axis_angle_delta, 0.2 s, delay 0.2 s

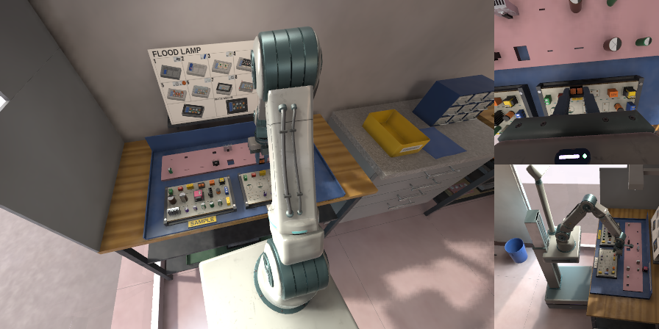R 492 -98 895, -1 0 -100, -9 -100 0, 25. Base. Head -18 51. Camera -4 127 1530, 60 -19 -78, -31 -95 0

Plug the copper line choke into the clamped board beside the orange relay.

position: -3.9 -3.9 -1.3; rotation: -0.53 0.83 -0.14 0.3; gripper: 0.0
base: 0.0 0.0 0.0
head: 0.2 0.0
